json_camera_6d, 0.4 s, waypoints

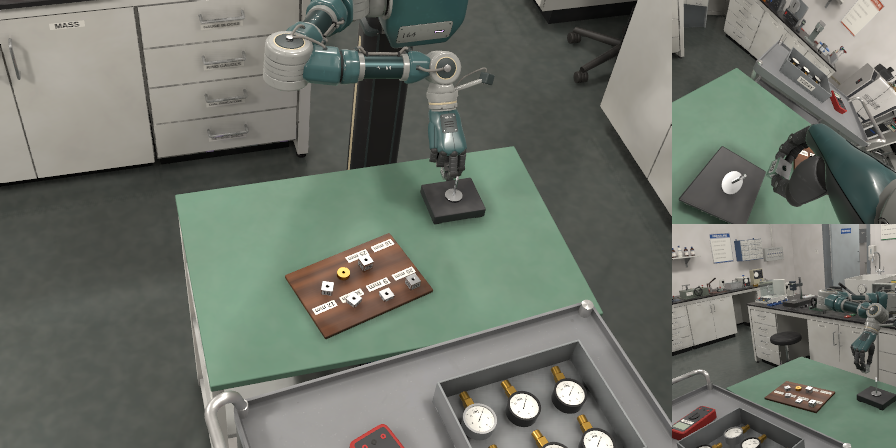R 245 -123 1983, -5 66 75, 21 74 -63, 19, tips 15 31 124, 24 64 125, 7 64 125, -10 42 56, -22 42 51. Base. Camera 2351, 5 -66 -75
{"arm": {"position": [0.245, -0.123, 1.983], "rotation": [0.977, -0.124, 0.174, 0.207, 0.744, -0.635], "gripper": 0.019, "thumb": [0.015, 0.031, 0.124], "index": [0.024, 0.064, 0.125], "middle": [0.007, 0.064, 0.125], "ring": [-0.010, 0.042, 0.056], "little": [-0.022, 0.042, 0.051]}, "base": [0.000, 0.000, 0.000]}

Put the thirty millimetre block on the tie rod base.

{"arm": {"position": [0.275, -0.138, 2.010], "rotation": [0.968, -0.152, 0.199, 0.245, 0.744, -0.622], "gripper": 0.004, "thumb": [0.017, 0.050, 0.117], "index": [0.022, 0.055, 0.122], "middle": [0.005, 0.055, 0.121], "ring": [-0.011, 0.043, 0.056], "little": [-0.021, 0.041, 0.052]}, "base": [0.000, 0.000, 0.000]}
